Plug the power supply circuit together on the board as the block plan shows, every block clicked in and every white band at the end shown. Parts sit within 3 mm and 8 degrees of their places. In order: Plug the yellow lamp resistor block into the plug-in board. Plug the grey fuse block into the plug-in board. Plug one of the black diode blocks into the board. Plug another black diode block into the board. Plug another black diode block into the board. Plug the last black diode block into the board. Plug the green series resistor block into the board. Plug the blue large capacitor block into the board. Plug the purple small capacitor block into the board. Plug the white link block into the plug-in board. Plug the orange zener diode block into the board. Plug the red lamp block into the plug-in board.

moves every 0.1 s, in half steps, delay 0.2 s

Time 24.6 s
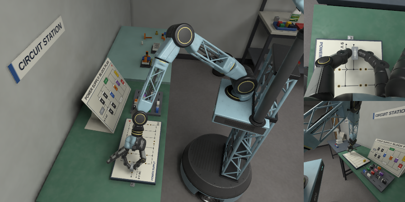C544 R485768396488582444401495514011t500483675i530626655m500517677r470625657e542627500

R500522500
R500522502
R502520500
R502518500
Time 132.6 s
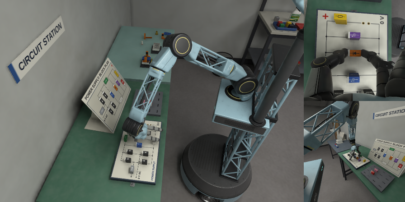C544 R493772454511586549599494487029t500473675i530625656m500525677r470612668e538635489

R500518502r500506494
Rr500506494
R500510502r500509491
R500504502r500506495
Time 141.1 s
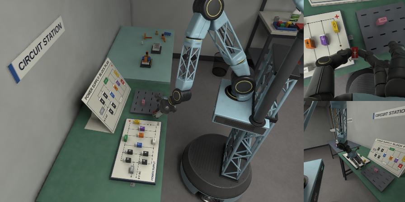C544 R518760487451584524537495593011t500483675i530597676m500517678r470602674e574596513

R508506463498480500500
R505502476
hold
R500500500500500500500
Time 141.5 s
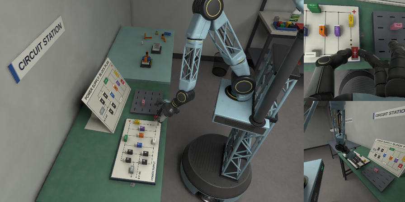C544 R520761479447584513516495599011t500483675i530597676m500517678r470602674e573597513

hold
Rt500529485i500509495m500453470r500507495
Ri500518489
Ri500518489
Ri500517488r500507495
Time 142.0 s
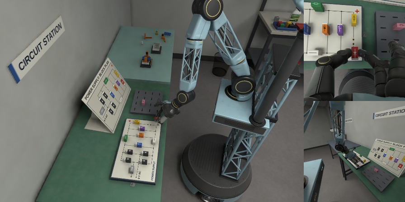C544 R520761478447584512514495599011t500483675i530598675m500517678r470602674e573597513

Ri500514488
Rr500507495
hold
Rr500507495
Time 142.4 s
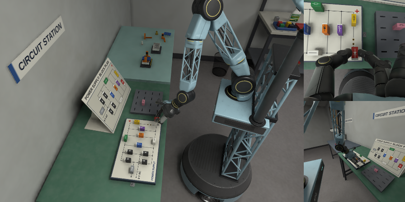C544 R520761478447584512515495599011t500483675i530620661m500517678r470603674e573597513

hold
hold
R484504502
R466508504
R452514505
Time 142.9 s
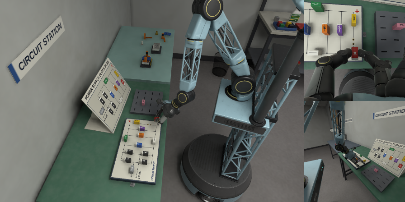C544 R520761478447584512515495599011t500483675i530626655m500517678r470603673e573597513

R450516506
R460522505500502500500
R472524505
R488524501
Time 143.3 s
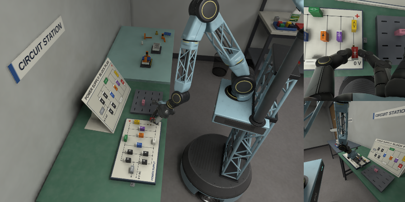C544 R512764479447584512515495599011t500483675i530626655m500517678r470603673e569600514

R494522501
R500522500
R500520500
R502520500
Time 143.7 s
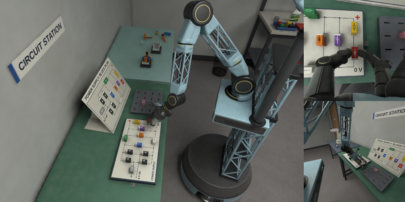C544 R508769479447584512515495599011t500483675i530626655m500517678r470603673e563605515

R500520500
R500520500
R502518500
R502518500
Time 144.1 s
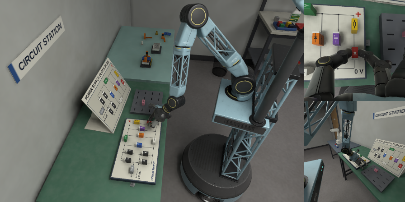C544 R508773479447584513515495599011t500483675i530626655m500517678r470603673e559609516

hold
R502510500
R502504500
R502498500
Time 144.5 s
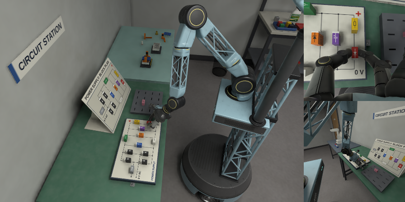C544 R508774479446583513515495599011t500483675i530626655m500517678r470603673e557610516

R502494500
hold
hold
R502496500t500522490m500463480r500506497
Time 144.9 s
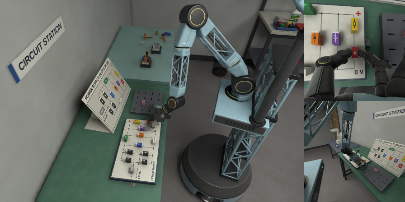C544 R508773479447584513515495599011t500483675i530626655m500517678r470603673e559609516

R502498500t500508497m500486495r500502499
Rt500499500m500500501r500499500
R502500500m500501500r500497502
R500498500
